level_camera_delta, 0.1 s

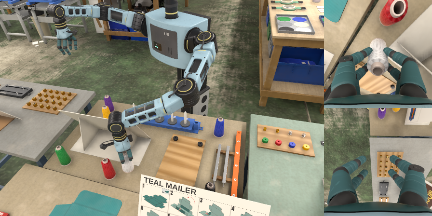R -582 558 1247, 0 100 0, -29 0 -96, 49, tips 19 -33 131, 19 33 131, -19 33 131, -19 -33 131. L -227 836 665, -1 100 0, -37 0 93, 22, tips 19 19 130, 19 -19 131, -19 -19 130, -19 19 130. Base. Camera 968, -4 64 77, 100 7 0

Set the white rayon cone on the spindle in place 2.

R500500500500500500501t500500500i500500500m500500500r500500500 L529460502501495500485t499483493i500529486m500527488r500474488 B500500500
